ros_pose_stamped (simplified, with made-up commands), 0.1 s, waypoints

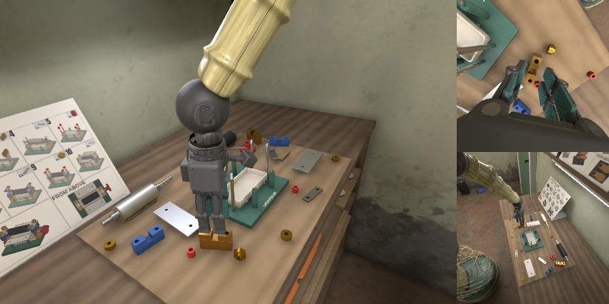R 727 -49 93, 1 0 -100, -27 96 0, 35. Base. Camera 519 302 464, 38 -79 -48, -91 -40 -5
pose: {position: {x: 0.7273, y: -0.0488, z: 0.0927}, orientation: {x: -0.137, y: 0.991, z: 0.001, w: 0.003}}
gripper: {position: 0.0348}
base: {forward: 0.0000, left: 0.0000, turn_left: 0.000}

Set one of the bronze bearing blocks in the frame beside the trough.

pose: {position: {x: 0.7272, y: -0.0498, z: 0.0885}, orientation: {x: -0.135, y: 0.991, z: 0.002, w: 0.005}}
base: {forward: 0.0001, left: 0.0000, turn_left: 0.000}
